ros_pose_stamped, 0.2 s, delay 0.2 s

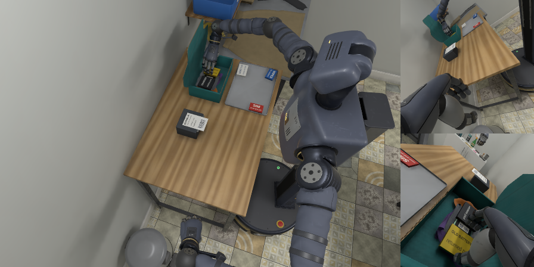R 438 -529 61, 1 7 -100, 23 97 7, 67, tips 15 5 125, 21 86 125, 4 86 125, -13 86 122, -28 82 109. L 427 383 165, 1 0 -100, -3 100 0, 38, tips 15 -20 125, 21 -73 125, 4 -73 126, -13 -73 121, -28 -76 109. Base. Camera 386 500 1217, 6 -46 -89, -99 -11 -1
right_pose: {position: {x: 0.4384, y: -0.5288, z: 0.0613}, orientation: {x: 0.113, y: 0.993, z: 0.037, w: 0.003}}
right_gripper: {position: 0.0665}
right_thumb: {thumb_x: 0.0150, thumb_y: 0.0046, thumb_z: 0.1246}
right_index: {index_x: 0.0210, index_y: 0.0860, index_z: 0.1253}
right_middle: {middle_x: 0.0040, middle_y: 0.0862, middle_z: 0.1254}
right_ring: {ring_x: -0.0126, ring_y: 0.0857, ring_z: 0.1221}
right_little: {little_x: -0.0276, little_y: 0.0822, little_z: 0.1093}
left_pose: {position: {x: 0.4271, y: 0.3830, z: 0.1649}, orientation: {x: -0.015, y: 1.000, z: 0.000, w: 0.003}}
left_gripper: {position: 0.0379}
left_thumb: {thumb_x: 0.0150, thumb_y: -0.0201, thumb_z: 0.1245}
left_index: {index_x: 0.0209, index_y: -0.0731, index_z: 0.1255}
left_middle: {middle_x: 0.0041, middle_y: -0.0729, middle_z: 0.1256}
left_ring: {ring_x: -0.0125, ring_y: -0.0734, ring_z: 0.1213}
left_little: {little_x: -0.0276, little_y: -0.0757, little_z: 0.1090}
base: {forward: 0.0000, left: 0.0000, turn_left: 0.000}

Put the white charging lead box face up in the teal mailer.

right_pose: {position: {x: 0.4277, y: -0.5260, z: 0.1124}, orientation: {x: 0.110, y: 0.994, z: -0.005, w: 0.000}}
right_gripper: {position: 0.0655}
right_thumb: {thumb_x: 0.0150, thumb_y: 0.0061, thumb_z: 0.1246}
right_index: {index_x: 0.0210, index_y: 0.0870, index_z: 0.1253}
right_middle: {middle_x: 0.0037, middle_y: 0.0872, middle_z: 0.1254}
right_ring: {ring_x: -0.0126, ring_y: 0.0876, ring_z: 0.1221}
right_little: {little_x: -0.0270, little_y: 0.0860, little_z: 0.1093}
left_pose: {position: {x: 0.4269, y: 0.3831, z: 0.1649}, orientation: {x: -0.015, y: 1.000, z: 0.000, w: 0.003}}
left_gripper: {position: 0.0382}
left_index: {index_x: 0.0210, index_y: -0.0735, index_z: 0.1258}
left_middle: {middle_x: 0.0042, middle_y: -0.0730, middle_z: 0.1256}
left_ring: {ring_x: -0.0125, ring_y: -0.0734, ring_z: 0.1212}
left_little: {little_x: -0.0272, little_y: -0.0756, little_z: 0.1092}
base: {forward: -0.0002, left: 0.0000, turn_left: 0.000}
